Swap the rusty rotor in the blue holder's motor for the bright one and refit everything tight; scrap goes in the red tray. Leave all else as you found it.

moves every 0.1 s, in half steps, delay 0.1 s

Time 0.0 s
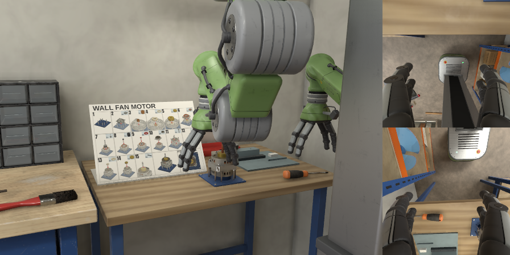C510 R600564514500600500408500462126t518426647i518574647m482574647r482426647e615524442 L515565476500600500592500538126t518574647i518426647m482426647r482574647e524521402

R501498498 L501500498
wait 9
R499500497 L499498497t500499500i500501500m500501500r500499500
R495498503500504500500t500506500i500494500m500494500r500506500 L492496500500498500500t500494500i500506500m500506500r500494500
R489496509500510500500t500512500i500489500m500489500r500511500 L480494504500494500500t500488500i500512500m500512500r500488500
R476494516500518500500t500511500i500489500m500489500r500511500 L459488510500488500500t500489500i500512500m500512500r500488500
R464494520500524500500t500509499i500490499m500490499r500510499 L440482517500482500500t500491500i500511500m500511500r500489500
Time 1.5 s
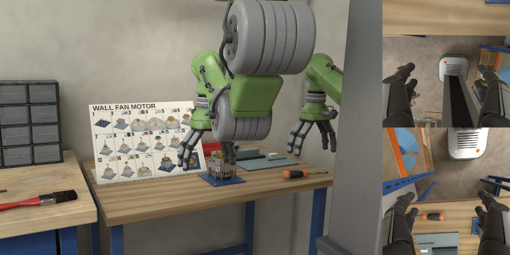C510 R598564516500600500406500466114t518435647i518565647m482565647r482435647e614523445 L512564477500600500591500541113t518565647i518435647m482435647r482565647e524520404

R458492520502530501500t500506500i500489500m500489500r500511500 L422478522500478500500t500494500i500511500m500511500r500489500
R455492515502536501500t500505500i500489500m500489500r500511500 L408476526500474500500t500495500i500511500m500511500r500489500
R453490508500538500500t500505500i500488500m500488500r500512500 L404472526501472503500t500495500i500511500m500511500r500489500
R454490500500538500500t500507500i500489498m500489498r500511498 L404472526501472503500t500493500i500511500m500511500r500489500
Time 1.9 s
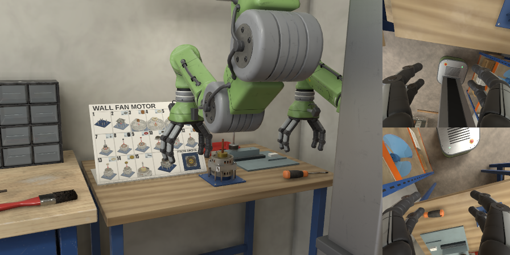C510 R589563520500600500401500490093t518444647i518552647m482552647r482448647e612519450 L494559482501600500582500557092t518556647i518449647m482449647r482551647e519517414

R458490493502538501500t500508500i500489493m500489493r500511493 L404472526501472503500t500492500i500511500m500511500r500489500e460470553
R462490488499538502500t500508500i500488487m500488487r500512487 L406472525500472500500t500491500i500512500m500512500r500488500
R461490496499538502500t500509497i500488486m500488486r500512486 L418476520499476502500t500491500i500505500m500505500r500495500
R459492504500538500500t500509494i500489491m500489491r500511491 L432480516501480503500t500491500i500505500m500505500r500495500
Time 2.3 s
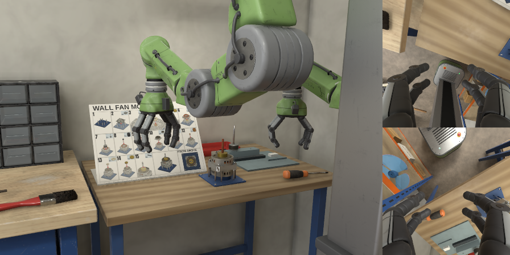C510 R580561519500600500402500518067t518453647i518536637m482536637r482464637e610516451 L474553488501600499569500572068t518546647i518462647m482462647r482538647e510511425

R455490509502538501500t500509490i500489496m500489496r500511496 L452486512501486503500t500492500i500503500m500503500r500497500
R455490509501538503500t500511487i500490499m500490499r500510499 L472490508501492503500t500496499i500508499m500508499r500492499
R457488510499538502500t500511490i500488499m500488499r500512499 L489496503t500480495i500532490m500532490r500468490
R456490507500538500500t500509495i500494500m500494500r500506500e477490526 Lt500496500i500500499m500500499r500500499
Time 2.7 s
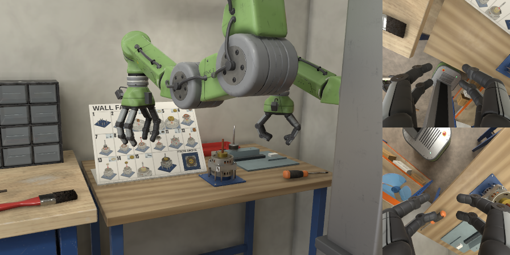C510 R570559521500600500411500545040t518467634i518523631m482523631r482477631e606512456 L464551490500600500562500578052t518537646i518468646m482468646r482532646e506509429

R456490507500538500500t500507498i500495500m500495500r500505500 Li500492502m500492502r500508502
R456490507499538502500t500507499i500497500m500497500r500503500 L503498499500500500500
R455488509501538503500t500510500i500497500m500497500r500503500
R455490509502538501500t500503499i500495498m500495498r500505498
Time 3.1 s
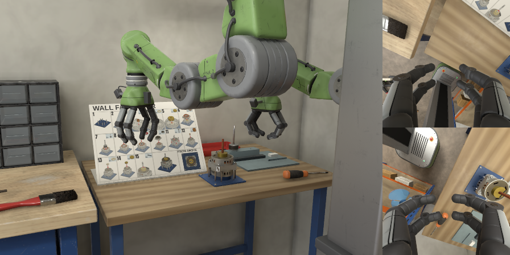C510 R560557523500600499427500569023t518477631i518516631m482516631r482484631e601509461 L464551490500600500562500578050t518533647i518468647m482468647r482532647e506509429

R455490509500538500500t500511494i500481489m500481489r500519489
R458490508500538500500t500503500i500500501m500500501r500500501
R462490507502534501500t500506499i500495498m500495498r500505498
R468492507501528503500t500499503i500510505m500508504r500492504 L503498497
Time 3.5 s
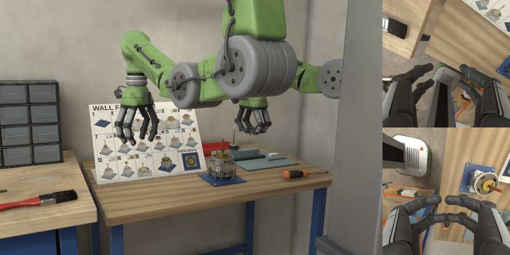C510 R551555526501600500450501586006t518486629i518507627m482508628r482492628e596505465 L464551490500600500562500578051t518533647i518467647m482467647r482533647e506509429

R480494504501520503500
R487496500500512500500
R494498498500506500500
hold
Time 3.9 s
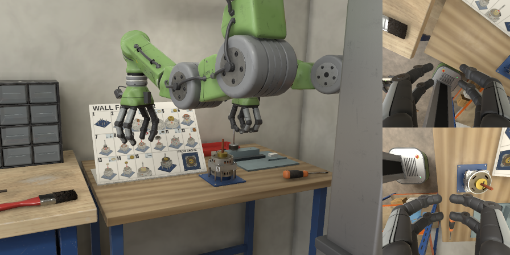C510 R546554527501600500461500592013t518485630i518514630m482514630r482486630e593504467 L464551490500600500562500578051t518533647i518467647m482467647r482533647e506509429

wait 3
R503498499
R505498497 L503498497
hold
hold
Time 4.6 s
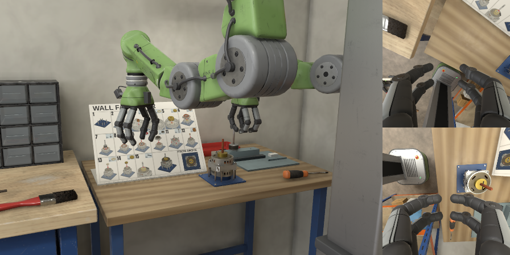C510 R546554527500600500462500592014t518485631i518515630m482514630r482486630e594504467 L464551490500600500562500578051t518533647i518467647m482467647r482533647e506509428

L503498499
hold
L503498499 B501500500
B507499502
B518498504
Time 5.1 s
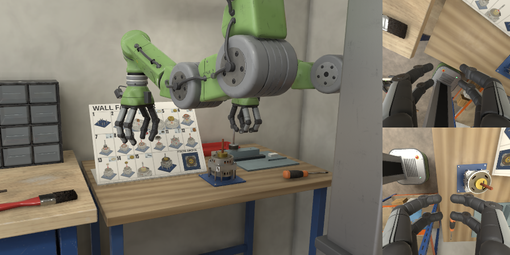C510 R546554527500600500462500592014t518485631i518515630m482514630r482486630e593504468 L464551490500600500562500578051t518533647i518467647m482467647r482533647e506509429

B531497506
B539497508
B541496509
B537497508
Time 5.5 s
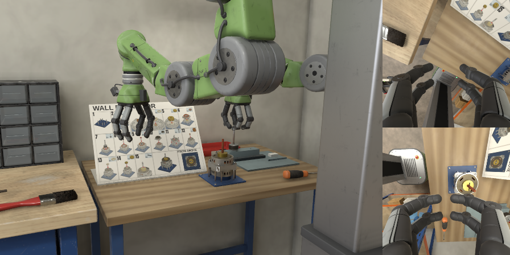C510 R538554541500600500460500591014t518485631i518515630m482514630r482486630e587504482 L458551503500600500560500580051t518533647i518467647m482467647r482533647e501509442

B529497506
B516499504
hold
hold
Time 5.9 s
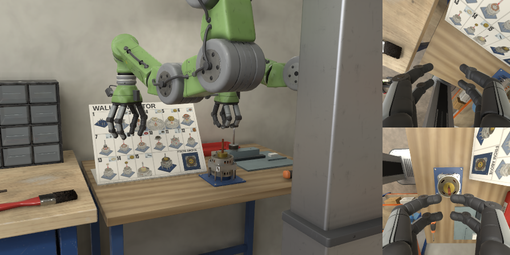C510 R534555550500600499458501591014t518485631i518515630m482514630r482486630e584504490 L453552510500600499559501580051t518533647i518467647m482467647r482533647e498509448

hold
hold
hold
hold
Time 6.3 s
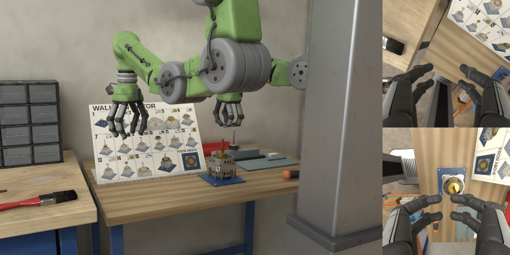C510 R535554547500600500458500591014t518485631i518515630m482514630r482486630e584504490 L454551508500600500559500580051t518533647i518467647m482467647r482533647e498509449

hold
hold
hold
hold
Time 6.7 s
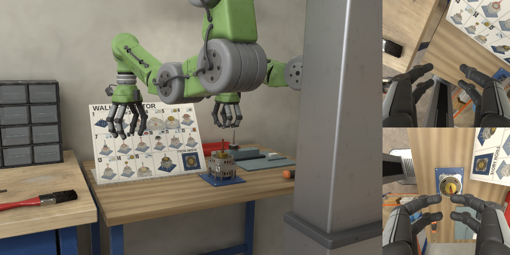C510 R534554548500600500458500591014t518485631i518515630m482514630r482486630e584504490 L454551509500600500559500580051t518533647i518467647m482467647r482533647e498509448

R494506498
R484516503
R468532506
R459548502
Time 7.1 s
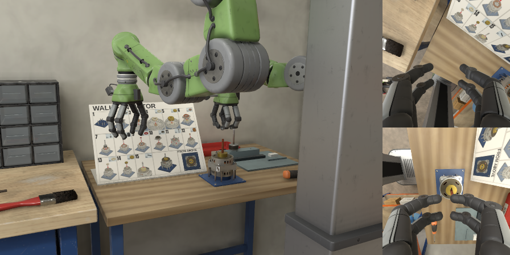C510 R532557548500600500458500591014t518485631i518515630m482514630r482486630e583504491 L454551508500600500559500580051t518533647i518467647m482467647r482533647e498509449

R464562500
R478568496
R493558495 L503496497
R501544496
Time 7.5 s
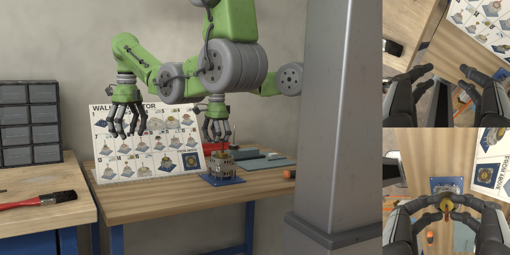C510 R525571549501600499458501591014t518485631i518515630m482515630r482486630e578509493 L454551509500600500559500580051t518533647i518467647m482467647r482533647e498509449

R503528499
R503518499
R503508499
hold
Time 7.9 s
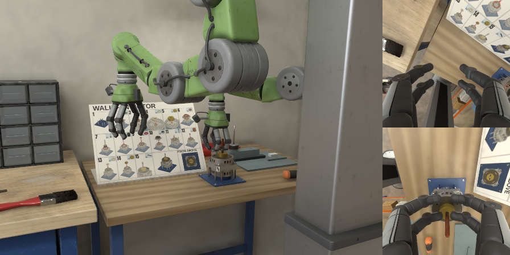C510 R525576548500600500458500591014t518485631i518515630m482514630r482486630e578511493 L454551509500600500559500580051t518533647i518467647m482467647r482533647e498509449

hold
hold
Rt500506500i500495500m500496500r500504500
hold
Rt500505500i500495500m500495500r500505500
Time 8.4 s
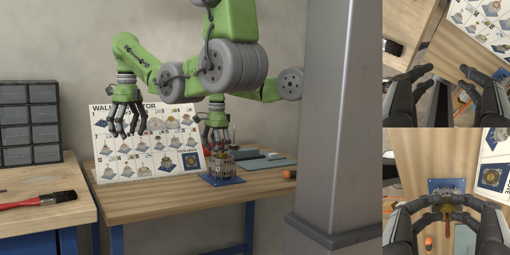C510 R525576548500600500458500591007t518490631i518512631m482512630r482488630e579511493 L454551509500600500559500580051t518533647i518467647m482467647r482533647e498509449

Rt500504500i500495500m500495500r500505500
Rt500503500i500495500m500495500r500505500
Rt500503500i500495500m500495500r500505500
Rt500500499i500498499m500499499r500501499
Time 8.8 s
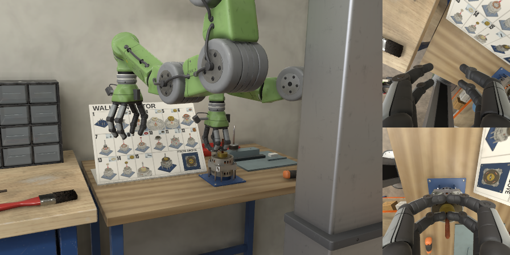C510 R525576548500600500458500591000t518493631i518507631m482507631r482493631e579511493 L454551509500600500559500580051t518533647i518467647m482467647r482533647e498509449

Rt500502498i500496497m500496497r500504497
Rt500501499i500497498m500497498r500503498
hold
hold
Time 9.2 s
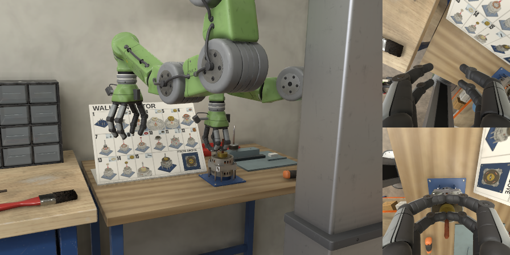C510 R525576548500600500458500591000t518493630i518506630m482507630r482493630e579511493 L454551509500600500559500580051t518533647i518467647m482467647r482533647e498509449

R497498497
R491498495
R486500491
R484500490
R481498489
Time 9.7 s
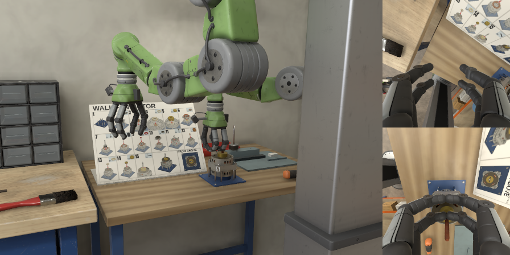C510 R522576547500600500458500591000t518493630i518506630m482507630r482493630e577511493 L454551509500600500559500580051t518533647i518467647m482467647r482533647e498509449

R479490488
R481466489
R489440494
R511424510
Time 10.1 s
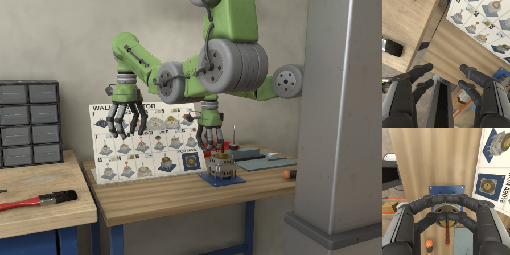C510 R518571545500600500458500591000t518493630i518506630m482507630r482493630e575507493 L454551509500600500559500580051t518533647i518467647m482467647r482533647e498509449

R538426530
R564452553
R580482567e526500528
R588498574e527508533 Le499500504
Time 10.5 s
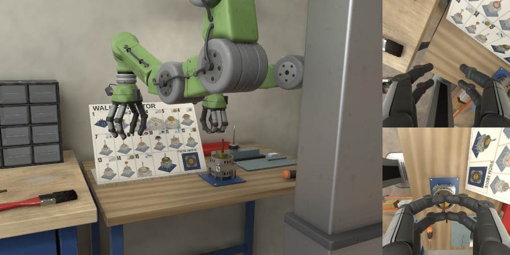C510 R527559553500600500458500591000t518493630i518506630m482507630r482493630e579504497 L454551509500600500559500580051t518533647i518467647m482467647r482533647e498509449

R588500576
R586498573
R585500571
R585506571
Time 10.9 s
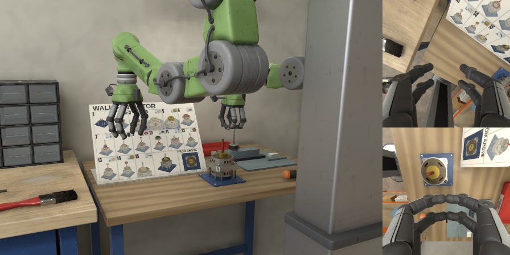C510 R545559570500600499458500591000t518493630i518506630m482507630r482493630e585504504 L454551509500600500559500580051t518533647i518467647m482467647r482533647e498509449

R581516569
R575540563
R562566552
R543588534
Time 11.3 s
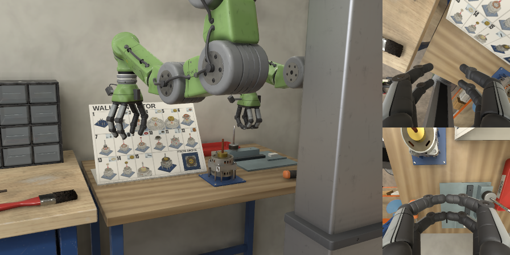C510 R562566584500600499458501591000t518493630i518506630m482507630r482493630e589506513 L454551509500600500559500580051t518533647i518467647m482467647r482533647e498509449

R525600519
R511596506
R503584499
R497560497
